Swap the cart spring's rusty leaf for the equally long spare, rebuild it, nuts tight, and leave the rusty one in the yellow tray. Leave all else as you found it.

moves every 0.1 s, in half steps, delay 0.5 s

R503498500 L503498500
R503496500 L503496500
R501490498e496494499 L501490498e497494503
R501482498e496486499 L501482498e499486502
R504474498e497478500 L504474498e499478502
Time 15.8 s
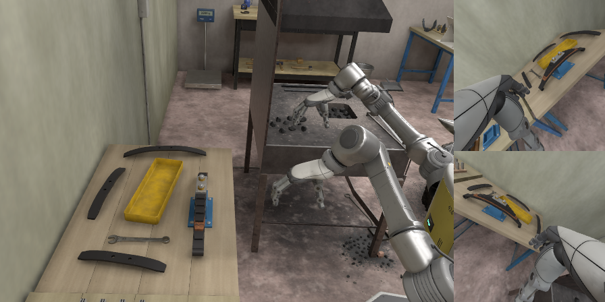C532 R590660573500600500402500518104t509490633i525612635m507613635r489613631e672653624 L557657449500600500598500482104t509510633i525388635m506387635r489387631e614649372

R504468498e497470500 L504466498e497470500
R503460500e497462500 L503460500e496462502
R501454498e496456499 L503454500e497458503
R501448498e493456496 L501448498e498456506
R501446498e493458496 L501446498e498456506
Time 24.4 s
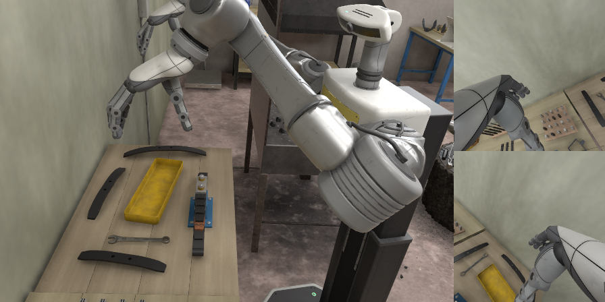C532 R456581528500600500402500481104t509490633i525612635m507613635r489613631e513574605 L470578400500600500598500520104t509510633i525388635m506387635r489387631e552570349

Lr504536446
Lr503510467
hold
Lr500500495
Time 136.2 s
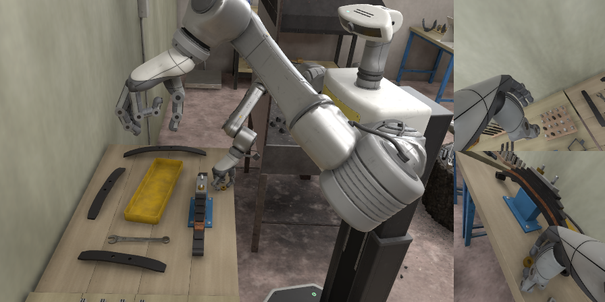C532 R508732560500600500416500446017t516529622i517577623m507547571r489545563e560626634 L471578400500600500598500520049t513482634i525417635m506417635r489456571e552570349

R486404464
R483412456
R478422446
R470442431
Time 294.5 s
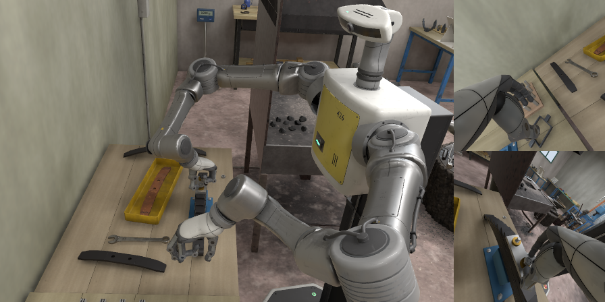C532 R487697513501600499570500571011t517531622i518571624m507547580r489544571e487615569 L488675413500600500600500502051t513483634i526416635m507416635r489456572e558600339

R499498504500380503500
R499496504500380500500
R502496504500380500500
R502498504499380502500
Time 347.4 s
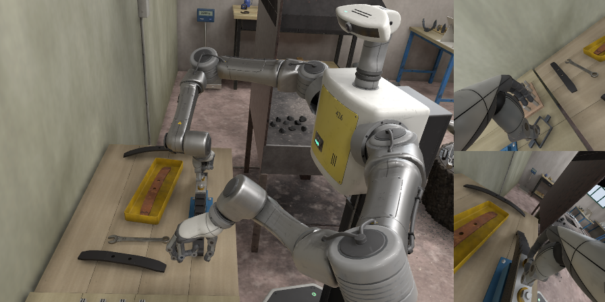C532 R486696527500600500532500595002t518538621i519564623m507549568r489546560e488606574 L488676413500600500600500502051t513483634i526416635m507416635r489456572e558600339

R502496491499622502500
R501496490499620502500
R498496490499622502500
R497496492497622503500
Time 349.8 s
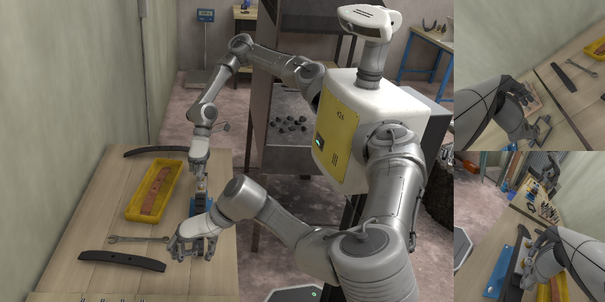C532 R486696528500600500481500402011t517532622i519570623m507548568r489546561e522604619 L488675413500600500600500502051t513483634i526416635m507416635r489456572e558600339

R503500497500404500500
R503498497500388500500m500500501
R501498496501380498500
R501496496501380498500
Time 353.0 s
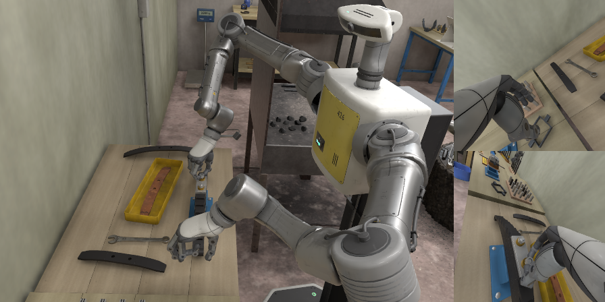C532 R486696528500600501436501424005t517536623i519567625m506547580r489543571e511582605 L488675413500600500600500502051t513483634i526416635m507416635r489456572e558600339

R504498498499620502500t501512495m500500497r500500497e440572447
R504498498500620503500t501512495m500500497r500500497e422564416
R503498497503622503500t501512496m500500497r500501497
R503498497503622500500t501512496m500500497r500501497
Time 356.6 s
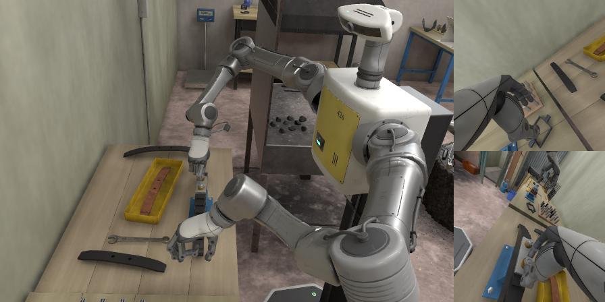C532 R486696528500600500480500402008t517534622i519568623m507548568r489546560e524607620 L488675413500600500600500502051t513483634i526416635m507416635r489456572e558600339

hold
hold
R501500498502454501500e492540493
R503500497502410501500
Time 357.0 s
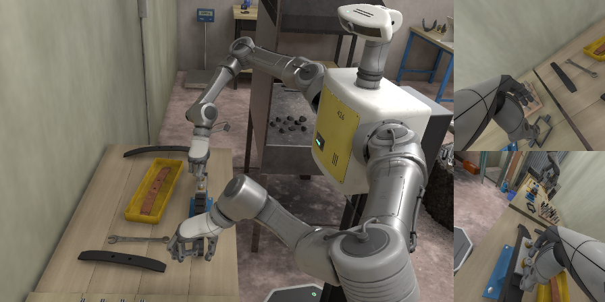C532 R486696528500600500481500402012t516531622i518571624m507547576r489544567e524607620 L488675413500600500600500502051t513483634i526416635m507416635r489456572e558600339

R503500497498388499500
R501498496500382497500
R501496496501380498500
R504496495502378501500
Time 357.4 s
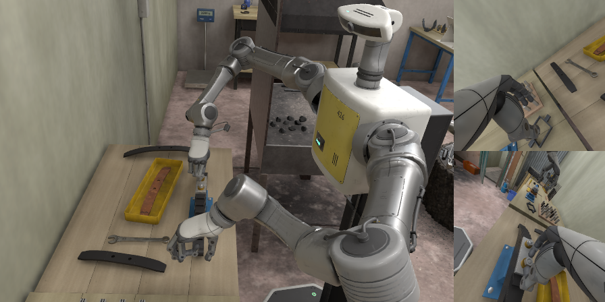C532 R486696528500600500485500401012t516531622i518571624m507547580r489543571e524607620 L488675413500600500600500502051t513483634i526416635m507416635r489456572e558600339

R505496497503378500500
R504498498503380500500e426494406
R503498500503380500500
R503496500504378501500
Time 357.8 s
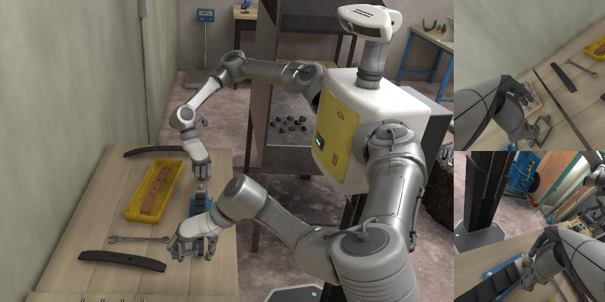C532 R486697527500600499562500422012t516531622i518571624m507547580r489543571e515618612 L488675413500600500600500502051t513483634i526416635m507416635r489456572e558600339

R503498500504378501500e454476425
R504498501503380500500
R504496501502378501500e468452443
R504496501502378501500e471434442
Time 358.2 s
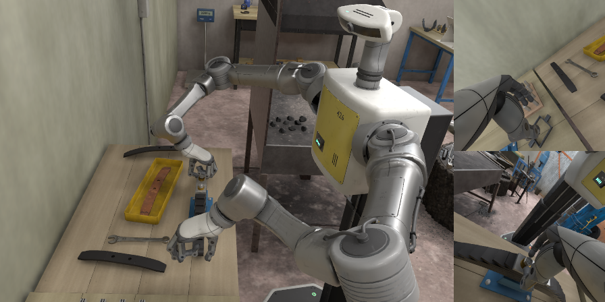C532 R486697527500600498600500500012t516531622i518571624m507547580r489543571e501620595 L488675413500600500600500502051t513483634i526416635m507416635r489456572e558600339

R503498503503378503500
R502498504502380501500e490450475
R502498504502380501500
R500498506502378501500
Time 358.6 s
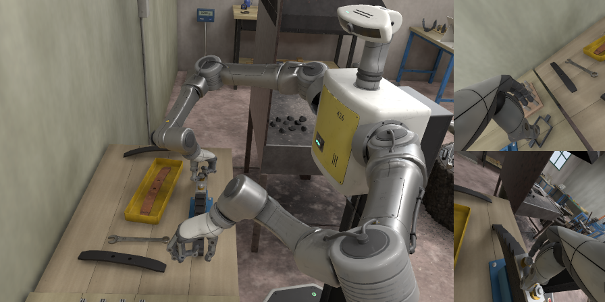C532 R487697527501600499563501578012t516531622i518571624m507547580r489543571e491616581 L488675413500600500600500502051t513483634i526416635m507416635r489456572e558600339

R502498504502378501500
R502498504500380500500
R502498504500382500500
R500498503499380502500
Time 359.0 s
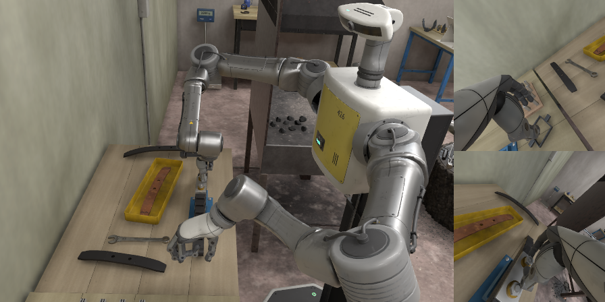C532 R487696527500600499478501597011t517531622i518571624m507547580r489543571e488603573 L488675413500600500600500502051t513483634i526416635m507416635r489456572e558600339

R502498501497380500500e566452595
R503498503498378499500e586476615
R502496504498380499500e586490605
R502496504496384499500i500499500e556478557
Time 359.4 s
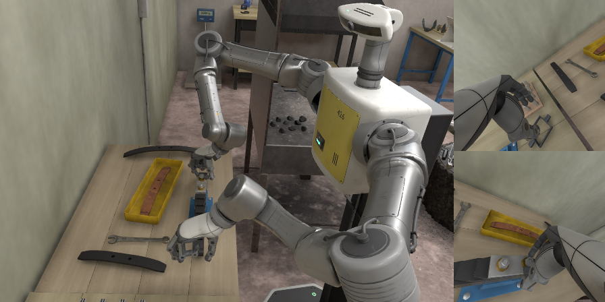C532 R487697528501600501410500543012t517531622i518571624m507547580r489543571e490593578 L488675413500600500600500502051t513483634i526416635m507416635r489456572e558600339

R501498498493390499500t500503500i500496500e502446483
R495496493494398500500t501504500i500499500
R491494495497416500500
R496494502498454499500t501504501i500502500
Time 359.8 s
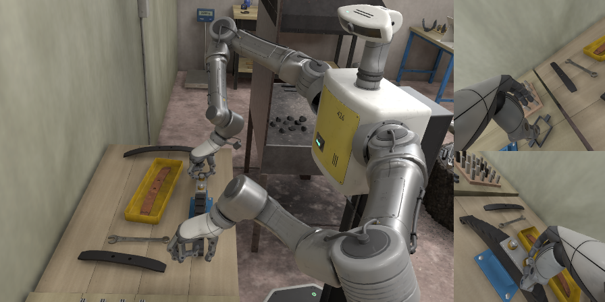C532 R487697528501600502410502456012t517531622i518571624m507547580r489543571e503585597 L488675413500600500600500502051t513483634i526416635m507416635r489456572e558600339

R500496503500486497500t500502500i500497499
Rt500506498i501492498m500500498r500500498
R503498503500510500500t501509496i502488496m500500496r500500497
R501498498500540500500t501510496i502489496r500500497
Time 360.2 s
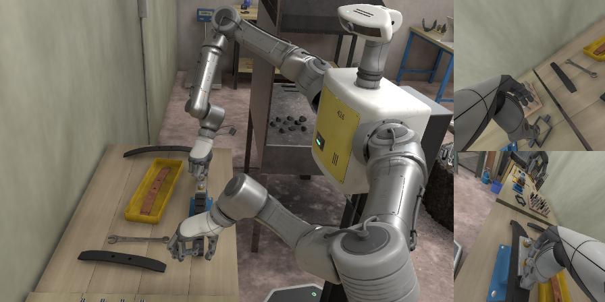C532 R486697527499600500468500405008t517534622i518569624m507547580r489543571e505574596 L488675413500600500600500502051t513483634i526416635m507416635r489456572e558600339

R503500497498568499500t501511497i502490496m500500497r500500497
R506498500498580499500t501512497m500500497r500500497
R507496504500586500500t501513496m500500497r500500497e559610597
R505496504502590501500t501513496m500500497r500500497e526588546
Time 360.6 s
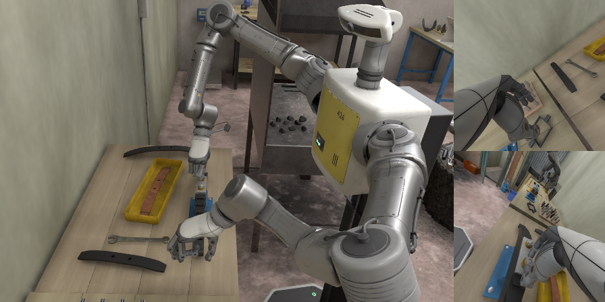C532 R486696528500600500480500402005t517536622i519566623m507547579r489543570e501568585 L488675413500600500600500502051t513483634i526416635m507416635r489456572e558600339

R503498500500596503500t501510497i501490496m500500497r500501497
R503498497500610503500t501509497m500500497r500501497
R503498497500618503500e432576438
R504498498500622503500t501510496m500501497r500501498e419564408
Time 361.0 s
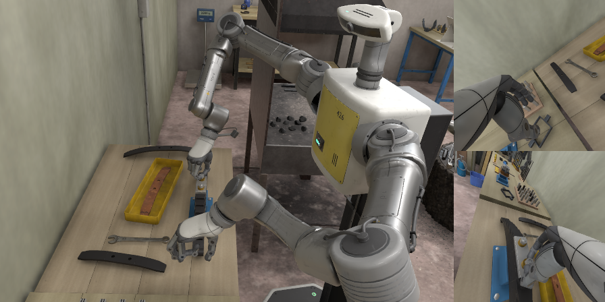C532 R486697528501600500436501423003t517537622i520564623m507547574r489544566e510582605 L488675413500600500600500502051t513483634i526416635m507416635r489456572e558600339

R504498498502622501500
R504498495503622500500e440564405
R505498497503622500500t501510496r500502499e442524399
R505498497503620500500e445478399
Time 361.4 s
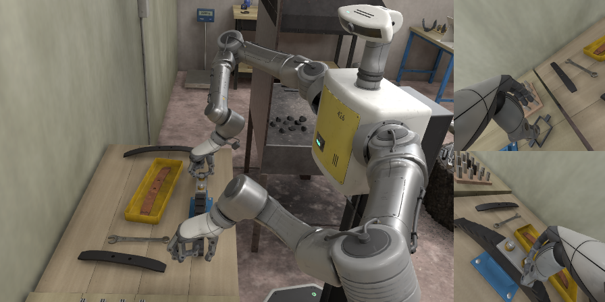C532 R486696528501600500401501487003t517537622i519565623m507547570r489544562e510599608 L488675413500600500600500502051t513483634i526416635m507416635r489456572e558600339

R504498495503622500500e456458411
R503498497503620500500e475474446
R503496497501620498500e493504483
R501498498500622500500e503518505
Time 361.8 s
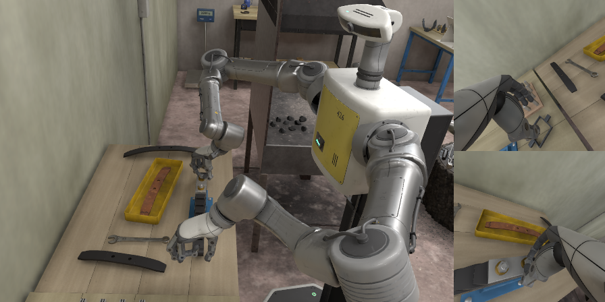C532 R487697528501600499428502570003t518537622i519565623m507548568r489545561e497612591 L488676413500600500600500502051t513483634i526416635m507416635r489456572e558600339

R501498498500620500500
R501498498498620499500
R501498498498620499500e526522552
R501498498499618502500
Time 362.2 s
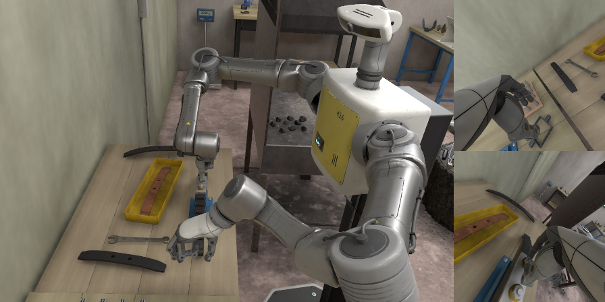C532 R487697527500600500510500600003t518537622i519565623m507548568r489547560e488607575 L488675413500600500600500502051t513483634i526416635m507416635r489456572e558600339

R500498500499618502500e546524575
R500496500497620500500
R500498500497620500500
R502498501499620502500
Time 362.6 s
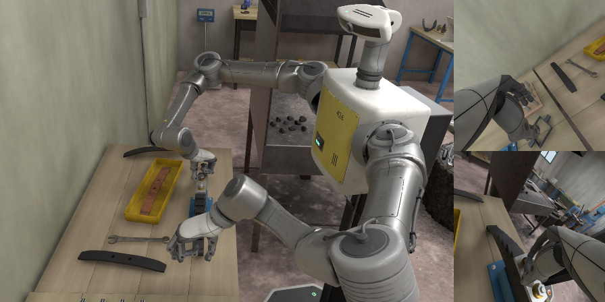C532 R487697527500600500585500553003t518537622i519565623m507548568r489547560e491612580 L488675413500600500600500502051t513483634i526416635m507416635r489456572e558600339

R502496501499618502500
R502496501499618502500
R502498501499614502500
R503498503499602502500
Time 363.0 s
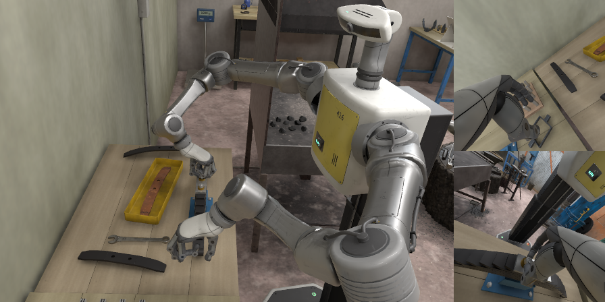C532 R486697527500600500594500467003t517537622i519565623m507548568r489547560e500616595 L488675413500600500600500502051t513483634i526416635m507416635r489456572e558600339

R503496503499590502500t501508497i501492496
R503496500499558502500t500503499i500497499
Rt500499500i500499500
Ri500501500
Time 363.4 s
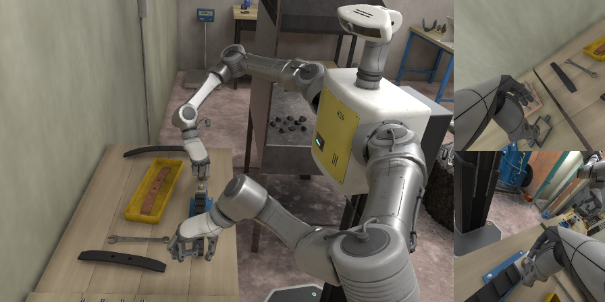C532 R486697527501600501534501406003t517537622i519565623m507548568r489547560e515613612 L488675413500600500600500502051t513483634i526416635m507416635r489456572e558600339

hold
Rt500499499i500501499
Rt500498499i500502499
Rt499496500i500503500
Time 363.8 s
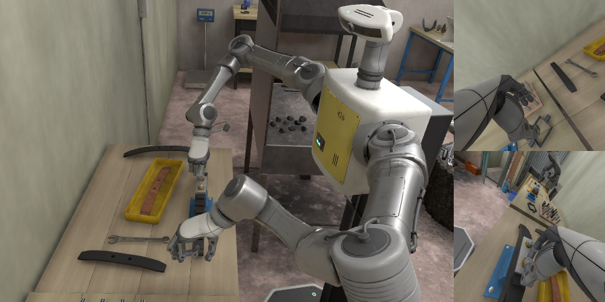C532 R486697528501600500480500402004t517536622i519565623m507548568r489547560e522605619 L488675413500600500600500502051t513483634i526416635m507416635r489456572e558600339

Rt500497500i500503500
Rm500499504r500498504
Rt500499500m500498507r500497507
Ri499500500m500499509r500497507
Rm500500507r500499506
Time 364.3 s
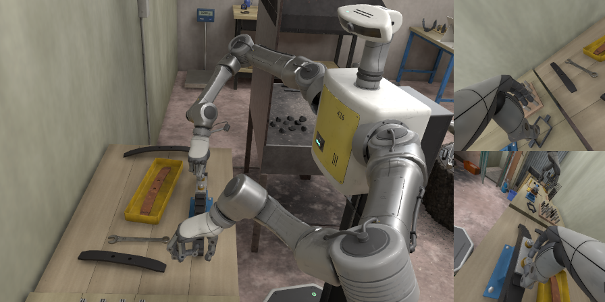C532 R486696528500600500481500402008t517534621i519568623m507548568r489547560e523605619 L488675413500600500600500502051t513483634i526416635m507416635r489456572e558600339

Rm500501505r500499504
Rr500500503
R501498498499496502500m500500502
R501500498500460500500r500500501
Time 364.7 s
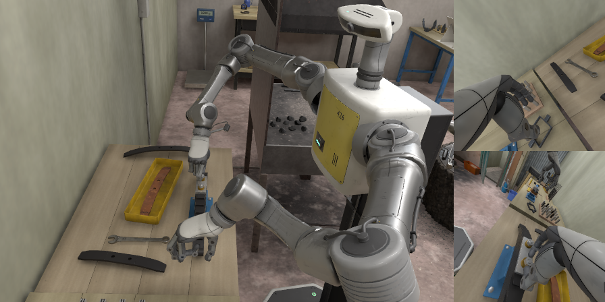C532 R486696528500600500481500402011t517532622i519570623m507547573r489544565e523605619 L488675413500600500600500502051t513483634i526416635m507416635r489456572e558600339

R501500498500418500500
R501498496500392500500
R501498496500382500500
R501498496500380500500
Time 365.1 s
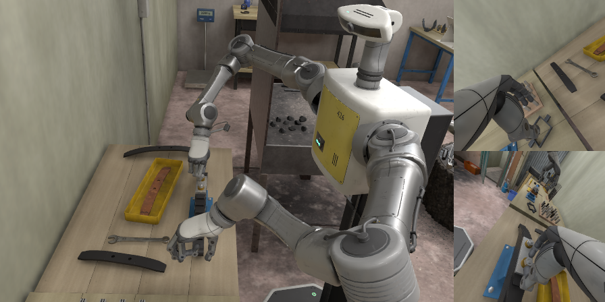C532 R486696528500600500481500402011t517531622i518570623m507547579r489544570e523605619 L488675413500600500600500502051t513483634i526416635m507416635r489456572e558600339

R504498495501380498500
R505498497503380500500
R504496498504378501500
R503496500504378501500e436486409
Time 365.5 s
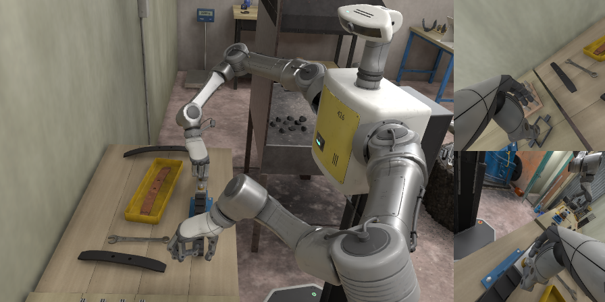C532 R486696527500600500542500409011t517531622i518570623m507547580r489543571e518612615 L488675413500600500600500502051t513483634i526416635m507416635r489456572e558600339

R503498500504380501500
R503498500503380503500
R504498501503380503500
R503498503503378503500e471468442
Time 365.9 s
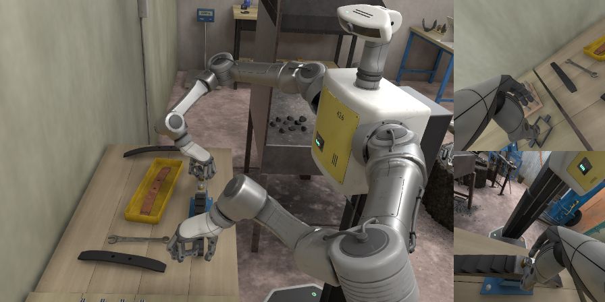C532 R486697527500600498597500476011t517531622i518570623m507547580r489543571e503618599 L488675413500600500600500502051t513483634i526416635m507416635r489456572e558600339

R502498504503378503500
R502498504502380501500
R502498504502380501500
R500498503502380501500t500500501
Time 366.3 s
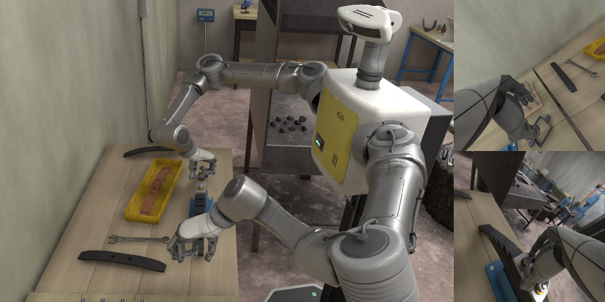C532 R487696526500600498579501561011t517531622i518570623m507547580r489543571e493615583 L488675413500600500600500502051t513483634i526416635m507416635r489456572e558600339

R500498503500378503500e503450505
R502498504500380503500
R502496504500380503500
R500496503499380502500
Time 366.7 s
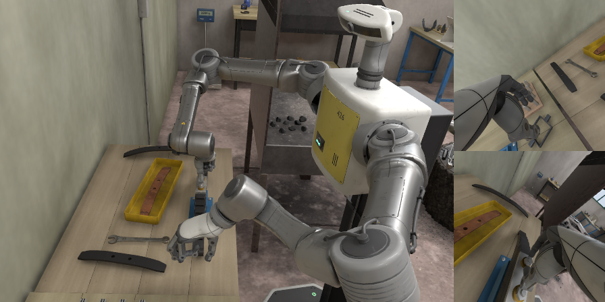C532 R487697527501600499502501600011t517531622i518570623m507547580r489543571e488608575 L488675413500600500600500502051t513483634i526416635m507416635r489456572e558600339

R500498503497380500500
R500498503497380500500
R502496501498380499500e578464600
R503496503498380499500e585486601
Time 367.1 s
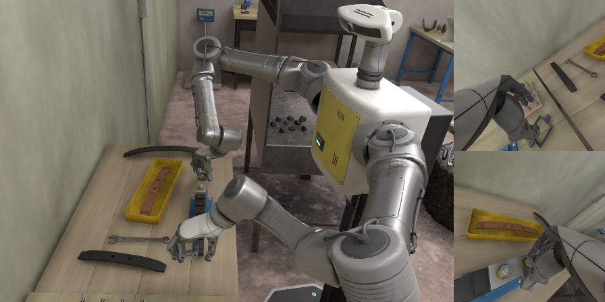C532 R487697527501600500423500564011t516531623i518570623m507547580r489543571e489598577 L488675413500600500600500502051t513483634i526416635m507416635r489456572e558600339

R502498504497382500500t500501500i500500501e559482563
R500498500494390500500t501504500i500497501e506450490
R495496493493400499500t501506500i500500501
R494494495494414500500t501506500i500500499
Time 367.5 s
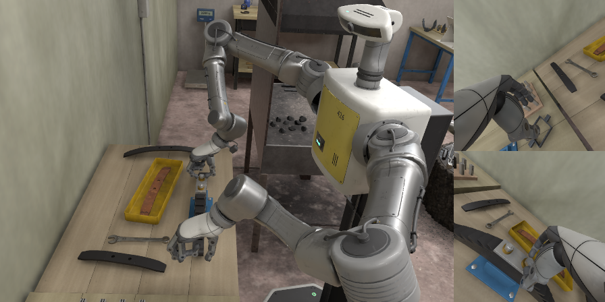C532 R486697527501600501402501480011t516531623i518570623m507547580r489543571e499586592 L488675413500600500600500502051t513483634i526416635m507416635r489456572e558600339

R496492499498446499500t500501499i500498499
Rt501504498i501494498
Rt501508496i502491497m500500497r500500497
R503496503500506500500t501513496i502489496
